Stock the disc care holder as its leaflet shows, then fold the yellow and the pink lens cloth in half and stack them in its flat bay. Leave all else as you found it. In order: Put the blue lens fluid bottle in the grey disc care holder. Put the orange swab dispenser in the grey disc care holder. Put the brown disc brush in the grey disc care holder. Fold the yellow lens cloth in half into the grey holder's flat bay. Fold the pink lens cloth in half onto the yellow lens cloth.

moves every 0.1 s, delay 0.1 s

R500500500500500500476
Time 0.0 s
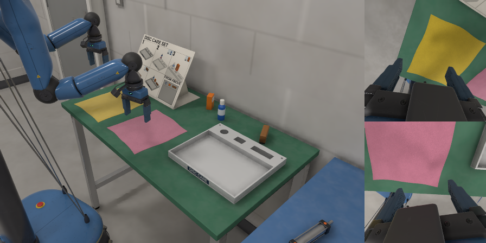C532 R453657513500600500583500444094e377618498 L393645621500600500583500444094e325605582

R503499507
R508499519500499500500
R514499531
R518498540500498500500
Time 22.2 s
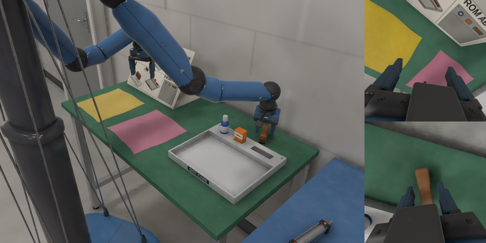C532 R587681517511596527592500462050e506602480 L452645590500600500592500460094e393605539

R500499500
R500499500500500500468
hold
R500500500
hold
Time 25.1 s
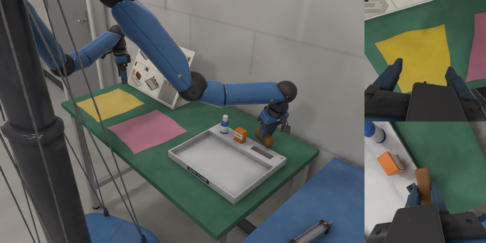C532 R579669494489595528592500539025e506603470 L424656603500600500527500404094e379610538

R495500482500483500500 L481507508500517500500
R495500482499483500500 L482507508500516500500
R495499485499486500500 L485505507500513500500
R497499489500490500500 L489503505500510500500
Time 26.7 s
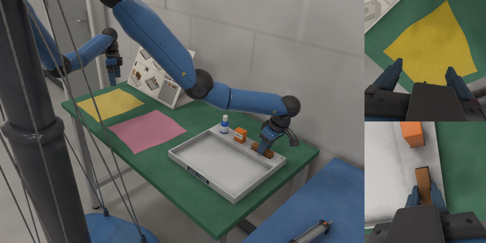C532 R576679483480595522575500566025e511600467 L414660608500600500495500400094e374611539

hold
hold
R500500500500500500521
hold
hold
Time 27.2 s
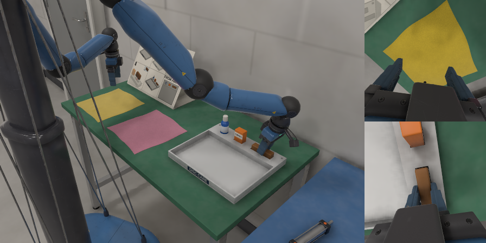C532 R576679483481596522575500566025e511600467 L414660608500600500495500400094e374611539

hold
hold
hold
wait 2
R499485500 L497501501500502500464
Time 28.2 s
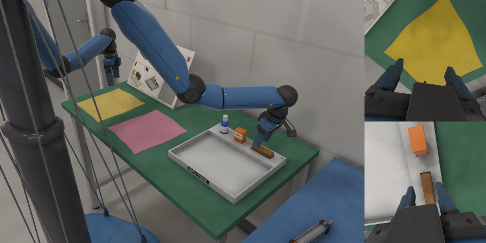C532 R571669487481596522575500566053e505604468 L411661609500600500486500401083e373612539

R455482527498499499500 L484505507500511500500
R455484527498499500500 L484505507500511500500
R455485527499500499500 L485504506500512500500
R455485527499500499500 L485504506500512500500
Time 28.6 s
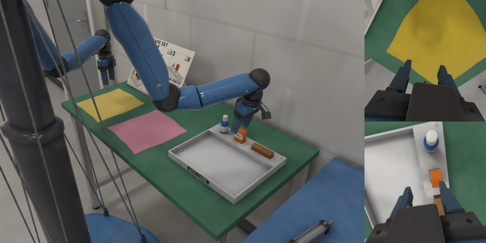C532 R552661499484597518575500566058e486613471 L404663612500600500469500405058e371612540

R455485527499500500500 L484505506500512500500
R454488528498500499500 L484505507500512500500
R453492528 L484505507500511500500
R453496528499500499500 L485504507500511500500
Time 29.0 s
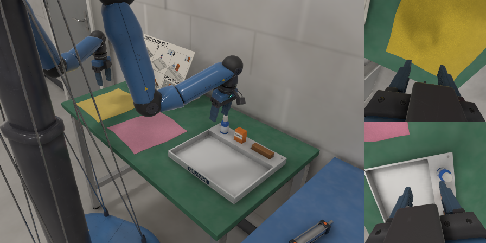C532 R532655511487598515575500566058e471617471 L397666615500600500452500413058e369612540

R454500528498500499500 L485504507500512500500
R454503528 L485504506501512501500
R454506529499499499500 L485505506501511501500
R453507528499499499500 L486505506500511500500
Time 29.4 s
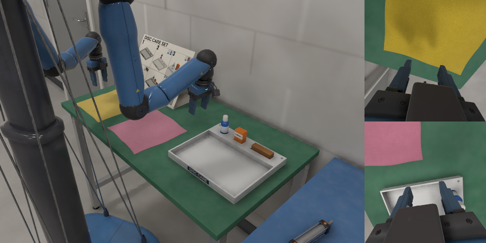C532 R512655523489599513575500566058e459618468 L390668618500600500437500423058e367611542

R453507528499500499500 L486504506500510500500
R454508528499500499500 L489503505500508500500
R454507528498500499500 L493501504500506500500
R454507528498500499500 L497500502
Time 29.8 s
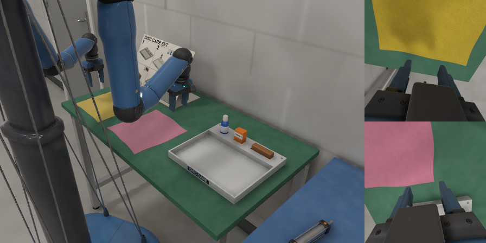C532 R492659535492599510575500566058e455619464 L385670621500600500426500432058e366611543

R454508529499500499500 L499500500
R454507529499500499500
R453507528499500499500
R454507528499500499500
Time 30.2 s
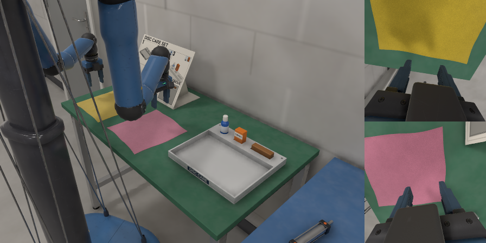C532 R472662548495600507575500566058e456618467 L384670621500600500425500433058e365611543

R453507529499500500500
R453507529498500500500
R454507528498500499500
R454507528499500499500
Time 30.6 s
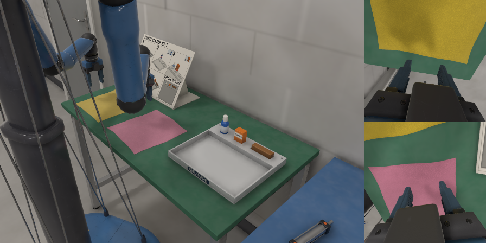C532 R451665560497600504575500566058e456618477 L384670621500600500426500433058e365611543

R453507528499499499500
R454506529498499499500
R456506528498500499500
R462505523499500499500
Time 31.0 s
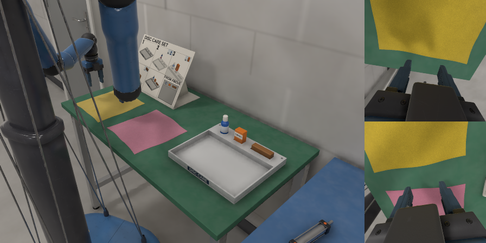C532 R432668573499600501575500567058e450614492 L384670621500600500426500433058e365611543

R471504517
R484502509500500500500
R495500502
hold
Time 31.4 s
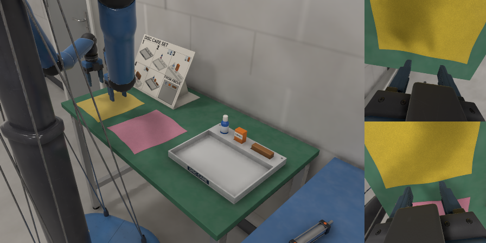C532 R421670579501600500575500567058e444610502 L384670621500600500426500433058e365611543

hold
R502510499 L501510499
R503522497 L502522498
R504529496 L503530496
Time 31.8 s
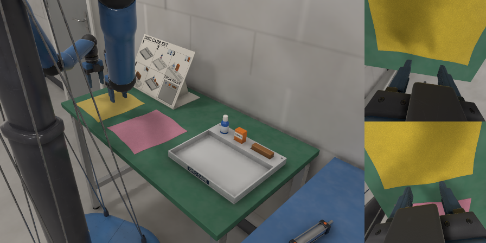C532 R422673579500600500575500567058e445610502 L384673621500600500426500433058e365611543

R505531496 L503531496
R504525496 L502525497
R502517497 L501517499
R501513499 L500512499
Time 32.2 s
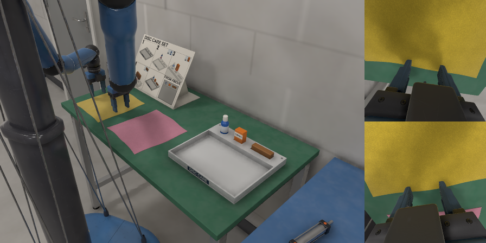C532 R424685577500600500575500567058e445610502 L385685619500600499426500433058e366611543

R500510500 L500510499
R499505500 L500506500
hold
hold
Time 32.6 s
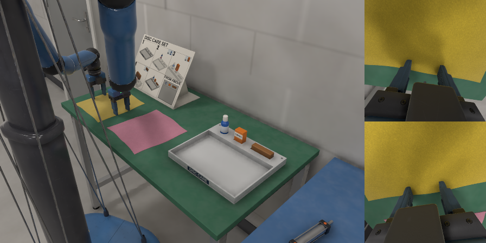C532 R424688577500600500575500567058e445610502 L386688619500600500426500433058e366610544

R500502500500500500490 L500503500500500500490
R500502500500500500490 L500502500500500500490
R500502500500500500490 L500502500500500500490
hold
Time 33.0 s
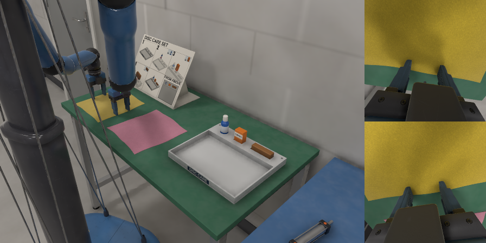C532 R424688577500600500574500567057e445610502 L386688619500600500426500433054e366611544

R500502500500500500490 L500503500499500500490
R500502500500500500490 L500503500499500500490
R500502500500500500490 L499502499500500500490
L499503499500500500490
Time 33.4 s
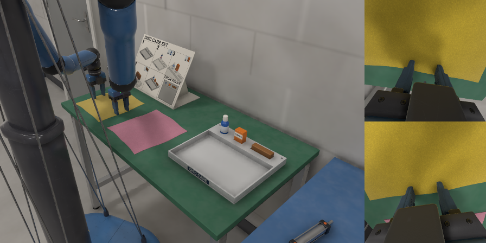C532 R424688577500600501574500567049e445610502 L386688619500600500426500433039e366610544

L499503499500500500490
R500502500499500499490 L499502499500500500490
R500502500499500500490 L500502500499500500490
R500502500500500500490 L500503500499500500490
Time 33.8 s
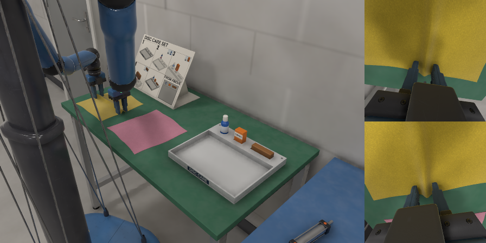C532 R424688577500600500574500567030e445610502 L385688619500600500426500433030e366611544

R501502500500500500490 L500502500500500500490
R500502500500500500490 L500502500500500500490
L500503500500500500490
L500503500500500500490
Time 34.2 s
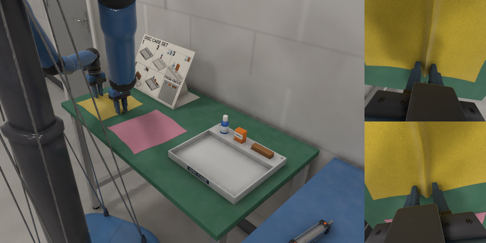C532 R424688577500600500574500567026e445610502 L386688619500600500426500433020e366611544

R501502500500500500490 L500502500500500500490
R501502500500500500490
R501502499499500500490 L500503500500500500494
L500502500500500500494
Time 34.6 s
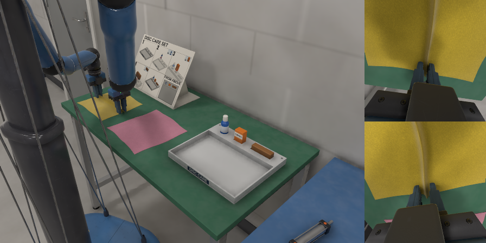C532 R424688577500600501574500567021e445610502 L386688619500600500426500433011e366611544

R500502500500500500492 L500502500500500500494
R500502500500500499494
R500502500500500499494
R500502500500500500494
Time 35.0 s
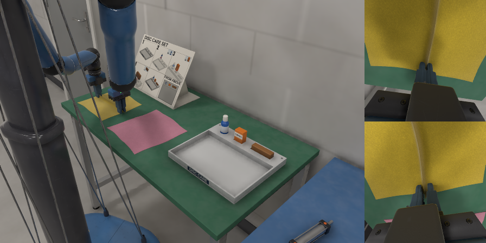C532 R424688577500600500574499567012e445610502 L386688619500600501426500433003e366611544

L499502500499500500500
hold
hold
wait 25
R500489499500500499500 L499490500501500499500
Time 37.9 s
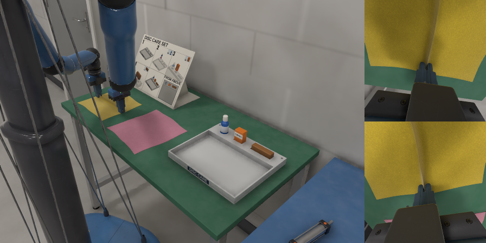C532 R424688577500600501574500567003e445610502 L386688619500600500426500433003e366610544

R500476499501500498500 L500476500502500498500
R500464500503500496500 L500464500503500497500
R500458499504500495500 L500458499504500495500
R500453499505500494500 L500453499505500494500
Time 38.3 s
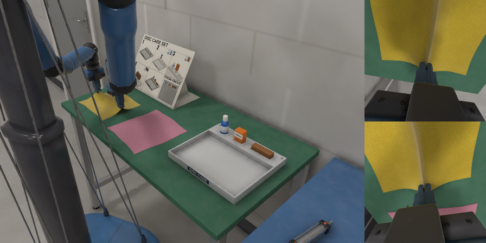C532 R424679577503600503574496567003e445611499 L386679620503600503426504433003e365612540

R501450499506500493500 L500450499506500493500
R503449500507500492500 L502449500506499493500
R507452501506499493500 L506452499506498493500
R523465502504496495500 L519465495505496495500
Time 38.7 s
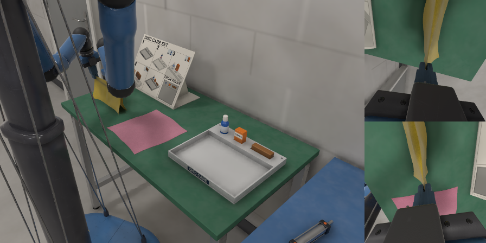C532 R424657577513598513573482566003e444613496 L386657619513598512427518434003e362614535

R540480503502493497500 L532480490502493497500
R550492503501491498500 L540491488501491499500
R552497503500490499500 L542497488500491500500
R551499503500491500500 L542499487500491500500
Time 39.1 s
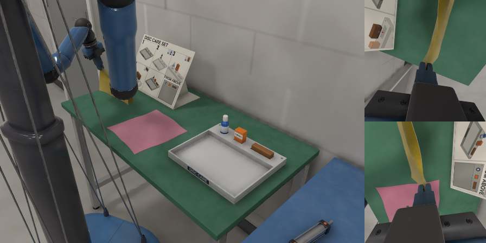C532 R439646578516597518565475572003e448614493 L398646616516597519435525428003e365615533

R550500503500491499500 L540500488500491500500
R549500503500491499500 L540500488500491499500
R549500503500491500500 L540500487500491499500
R550500503501491500500 L540499487500491500500
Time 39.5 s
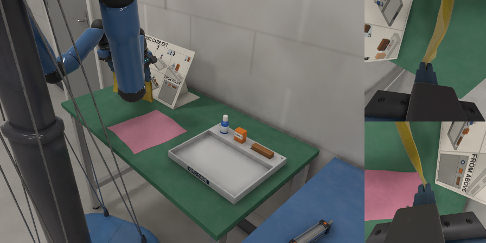C532 R462646579514597520554476580003e455615492 L416646610514597521446525420003e370614532

R549500503501491499500 L540499488500491500500
R541500502500492499500 L533500490500492499500
R530499502500495499500 L524500493500494499500
R515499501500497499500 L512500496
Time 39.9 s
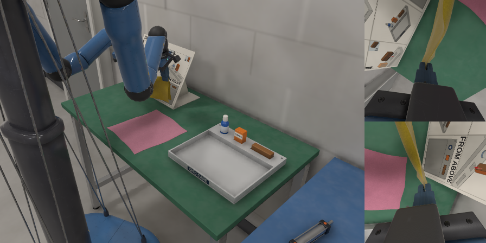C532 R482647580510597522543475587003e461614493 L433646605511597522457525413003e377613533

hold
hold
hold
hold
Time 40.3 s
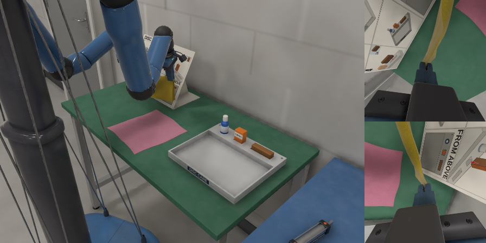C532 R486646581511597522540475588003e462614493 L436646604511597523459525412003e379612533

hold
B498498494
B493494482
B488489468
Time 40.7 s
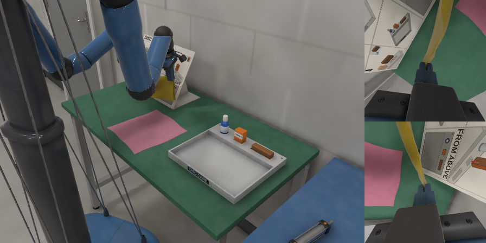C532 R487646580511597522541475588003e463614492 L437647603511597522459525412003e379612533

B484485456
B479482446
R502499497 B475480437
B474478431
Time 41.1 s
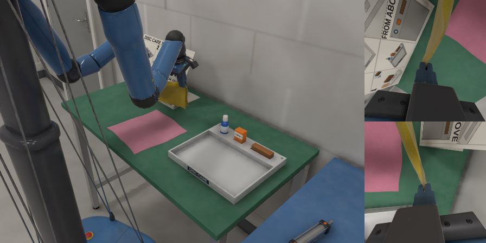C532 R503647559514597520552475582003e468614475 L457647589514597521448525418003e391612526

B473477428
B472477428
B473478429
L499499499 B475480434
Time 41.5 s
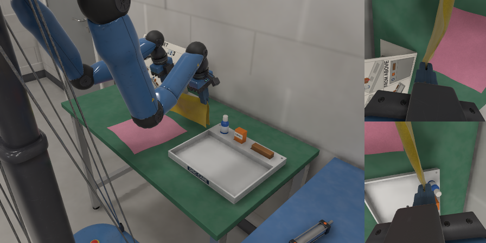C532 R524647518518597517569475568003e471614445 L485647557518597517431525432003e407612511

B478482442
B482484451
B487488463
B491492476
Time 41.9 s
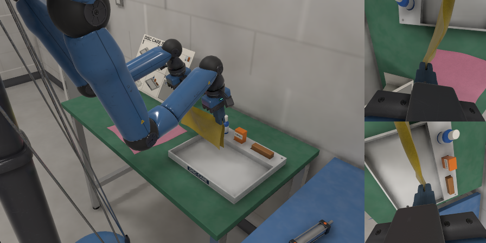C532 R534646482521597514580475555003e469614419 L503646527521597514420525445003e418612496

B496497490
hold
hold
hold
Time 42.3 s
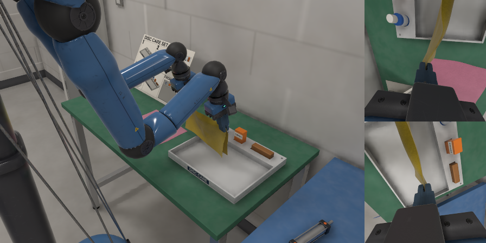C532 R536646473521597513582475551003e468614413 L506646520521597513418525449003e420612492

hold
hold
hold
hold
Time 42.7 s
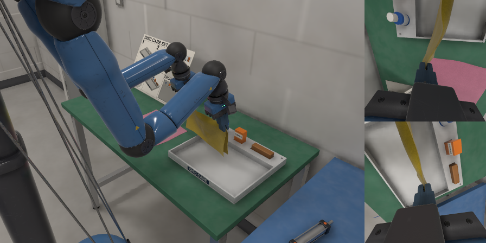C532 R536646474521597513582475551003e468614414 L507646520521597513418525449003e420612493

L500500501
hold
hold
hold
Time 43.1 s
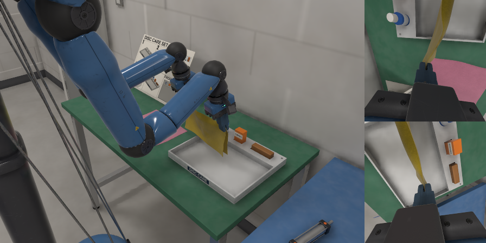C532 R536646474521597513582475551003e468614414 L507646520521597513418525449003e420612492

R512499496500498500500 L509499494500498500500
R526500493500496500500 L519499490500496500500
R538500490500495500500 L528500486500495500500
R546500489500494500500 L534501483500494500500
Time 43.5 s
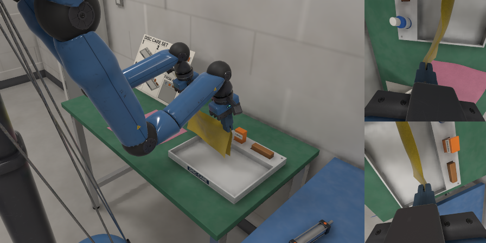C532 R541646472521597513580475554003e471613414 L510646518521597514419525446003e423611492

R550500488500493500500 L536500481500493500500
R547502487501493499500 L534502482500493500500
R533513488502495498500 L523513484501495498500
R516524489503496496500 L510525486503497496500
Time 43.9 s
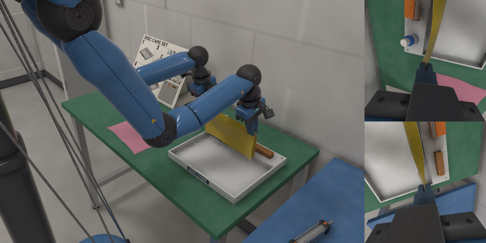C532 R562647467519597516575475562003e484608416 L526647510519597516425525438003e436604490

R499528488504498494500 L496529487504498495500
R487527487505500494500 L486527487505499494500
R482525485505500494500 L482526486506500493500
R481523484505500493500 L481524485506500493500
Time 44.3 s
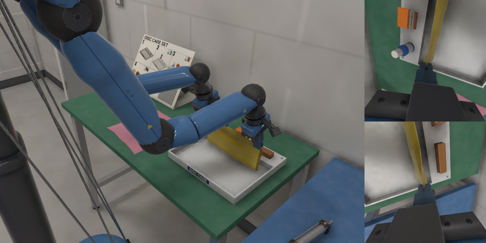C532 R564659462525594522571467563003e479611411 L526659504525594522429533437003e432607486

R482523484506500493500 L481523484505500494500
R482523484506500494500 L482523484505500494500
R482523484505501494500 L482523484506500494500
R482523484505500493500 L481522484506500494500
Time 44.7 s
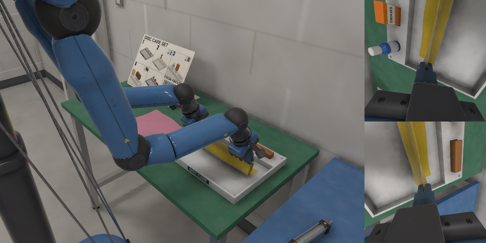C532 R556669454534589530567455559003e464617402 L518669497534589530433545441003e418613483

R482523484505500493500 L481522484505501494500
R482521484506500494500 L482522485505501494500
R483519485505500495500 L483520486505500494500
R486517488504501495500 L486516488504500495500
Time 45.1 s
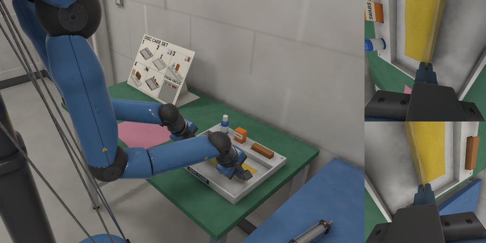C532 R548679448542583537562444555003e450618395 L510679490542583537437556445003e408616481

R493510493 L492510493
R498503497
L501500501500500500500
L500500501
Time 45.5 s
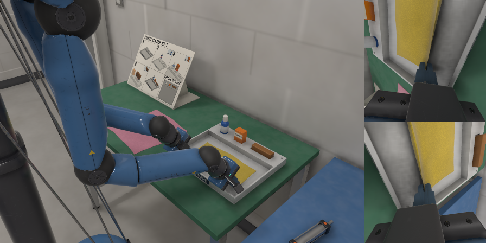C532 R544684444546579540560439552003e444618393 L506684487546580540440561448003e404617480

hold
R500499500500500500513 L499500500500500500513
hold
R500500500
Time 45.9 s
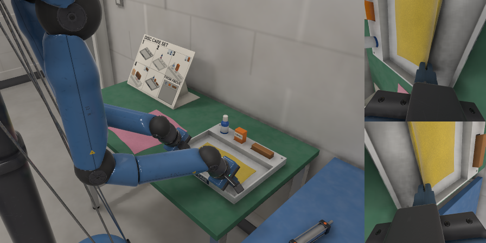C532 R544684444546580540560440553003e444618393 L506684487546580540440561448003e404617480

hold
hold
hold
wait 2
R494491495 L495491495
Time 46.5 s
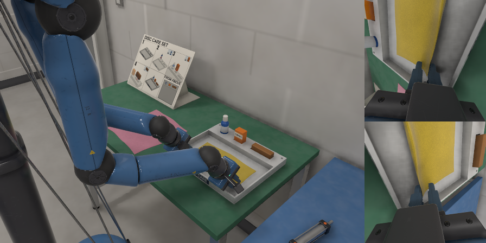C532 R544684444546580540560439553016e445618393 L506684487546580540440561448016e404617480

R488481490 L489481490
R486476488498499502500 L486476487499500502500
R487475490496499504500 L487475489497499504500
R492475495493500508500 L492476495493499508500
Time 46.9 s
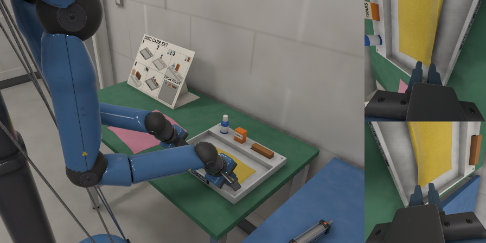C532 R540677441545581539560441554016e439618391 L502677483545580539439560447016e400618481

R496478502490500512540 L495478502489500512540
R490483515489501512540 L490483515489501512540
R479489528490501511540 L481489528491501511540
R470495536493501509540 L473495537493501509537
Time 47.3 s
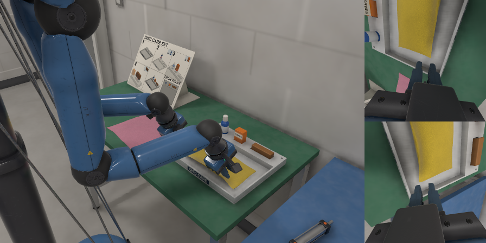C532 R536668442532591528568458560018e444618392 L498668485532590528432543440021e400618482

R466499540495501506500 L469499541495501506500
R464501542496501505500 L467501542496501505500
R465502542496502505500 L467502543496501505500
R467502542497502505500 L469503543496501505500
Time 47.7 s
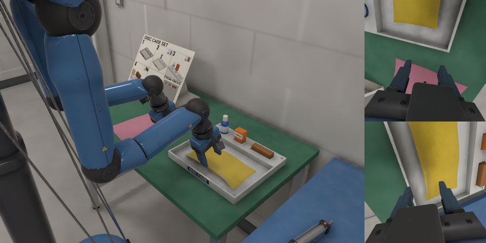C532 R521667459523596518573470562058e449618395 L485667502523596519427529438058e393618484

R467503542497501506500 L470503543497501505500
R466503542496501506500 L470502543497502505500
R465502542496501505500 L468502543497501505500
R465501542497501505500 L467502543497501505500
